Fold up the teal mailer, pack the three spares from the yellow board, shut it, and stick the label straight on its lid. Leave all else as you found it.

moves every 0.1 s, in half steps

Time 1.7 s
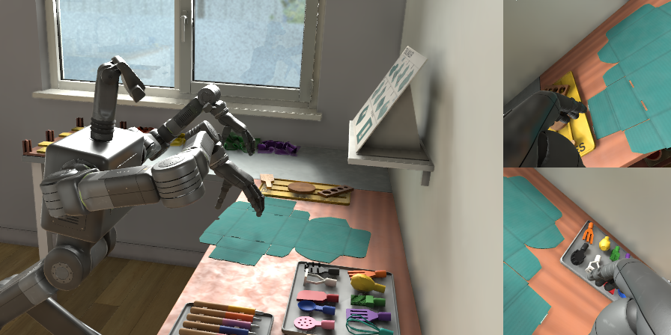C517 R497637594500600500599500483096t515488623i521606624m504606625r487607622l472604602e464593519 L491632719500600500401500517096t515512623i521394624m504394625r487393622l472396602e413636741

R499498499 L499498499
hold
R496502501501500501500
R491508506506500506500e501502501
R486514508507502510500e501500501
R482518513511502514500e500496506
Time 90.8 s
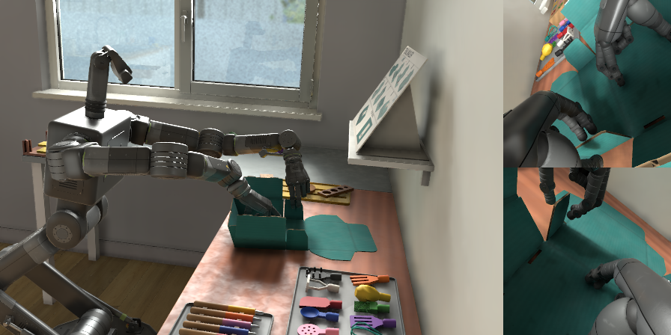C517 R515677655503599511600497496093t515492624i523601625m506599624r490540566l479539560e450603586 L545666681514599494493507600024t515473624i524434625m506434625r490460566l478461560e468630731

Rm501504502 L501500499
Rm501505502
hold
Rt500502500m501506502
Rm501507502 L504496501
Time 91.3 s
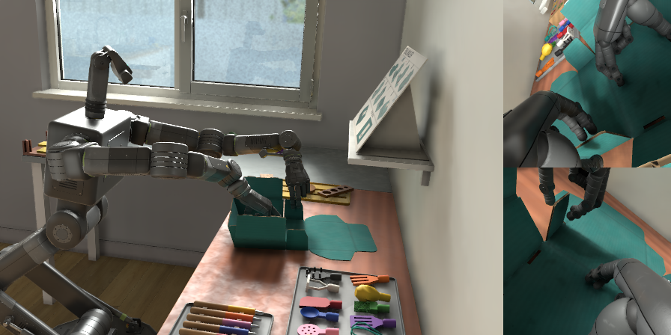C517 R515677655504599511600497496094t515491624i523601625m506598624r490540566l479539560e450603586 L545666681514599494493507600024t515473624i524434625m506434625r490460566l478461560e468631731

Rm501508503
Rt500503501
Rm501509503
Rm501509502
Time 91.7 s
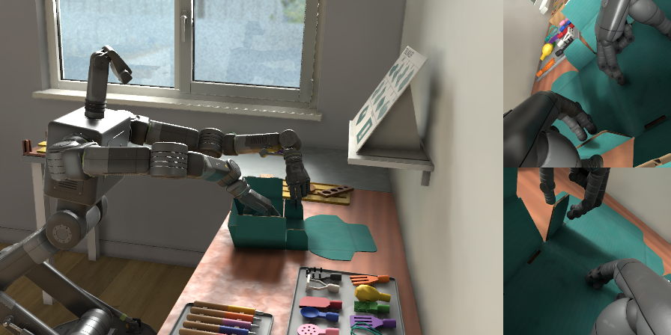C517 R514677655505599510600496496093t515492624i523601625m506599626r490540566l479539560e450603586 L545666681514599494493507600024t515473624i524434625m506434625r490460566l478461560e468630731

Rt500503501m501510501
L504502499t500496500i500505500m500504500
Rm501511501 L504502496
Rm502511500 L504502493t500496500i500505500m500504500
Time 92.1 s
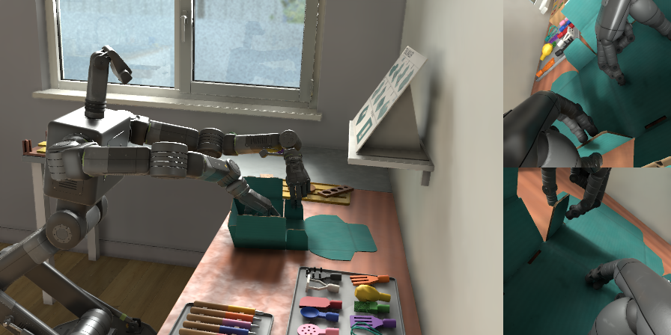C517 R514677655505599510600495496093t515492624i523601625m506599626r490540566l479539560e450603586 L545666681514599494493507600018t515470624i524437625m506436625r490460566l478461560e468630730

Rm502512500 Lt500496500i500505500m500504500
L504502499t500496500i500505500m500504500
Rm502512500 Li500505500m500504500
Rm502513499 Lt500496500i500505500m500504500
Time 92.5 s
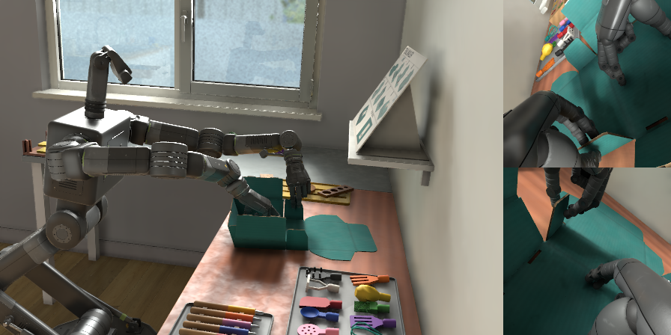C517 R514677655505599510600496496093t515493625i523601625m506599626r490540566l479539560e450603586 L545666680514599494493507600008t515466624i524443626m506442625r490460566l478461560e468630730

Lt500496500i500505500m500504500
Lt500496500i500506500m500504500
Rt501502500 Lt500496500m500505500
Rm500505500 Li500502499m500505500
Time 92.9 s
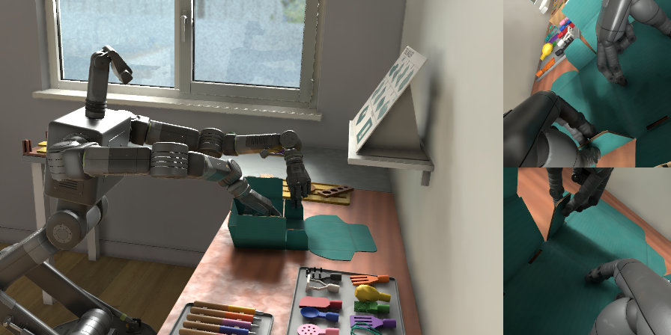C517 R515677655503599511600497496096t514492624i523601625m508609624r490540566l479539560e450603586 L545666680514599494493507600001t515463625i524448626m506446626r490460566l478461560e468630730

Rm499502501 Lt500494498i499504498m500502499
Rm499500501 Lt502482493i497509496m500506496r500500498l501500498
Rm499498502 L500502500t503472487i496514494m499510493r500500497
Rt502504501m499497502 L501502499t504470485i495515493m499513492l501500497
